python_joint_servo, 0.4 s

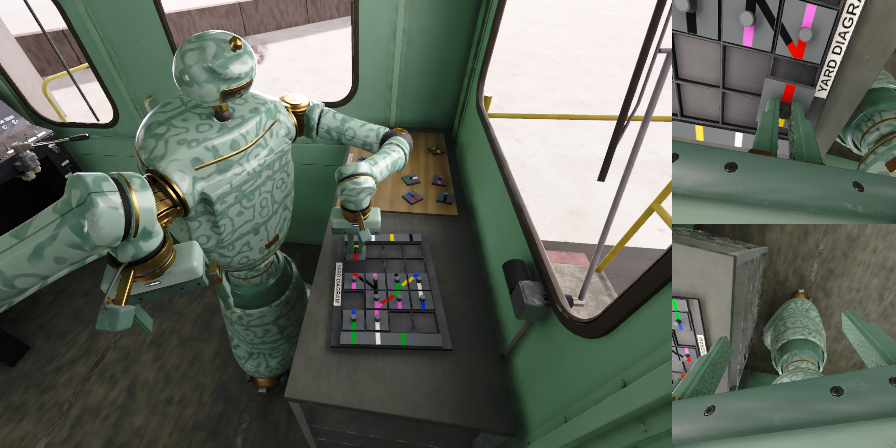R joints 152 74 -106 122 -115 141 -143, 363 -341 250, 0 1 -100, -64 -77 0, 110. L joints 90 19 -75 110 131 -132 77, 432 40 69, 0 1 -100, -86 -51 0, 11. Torso joints 240. Base. Camera 707 -410 662, -43 58 -69, 83 56 -5
right.servo_j([2.653, 1.288, -1.851, 2.124, -2.007, 2.456, -2.504])
right.gripper.move(0.110)
left.servo_j([1.575, 0.335, -1.310, 1.918, 2.290, -2.303, 1.345])
left.gripper.move(0.011)
torso.move(0.240)
base.move(0.000, 0.000, 0.000)

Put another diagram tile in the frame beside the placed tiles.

right.servo_j([2.653, 1.289, -1.851, 2.124, -2.006, 2.456, -2.505])
left.servo_j([1.532, 0.307, -1.314, 1.898, 2.217, -2.271, 1.364])
left.gripper.move(0.000)
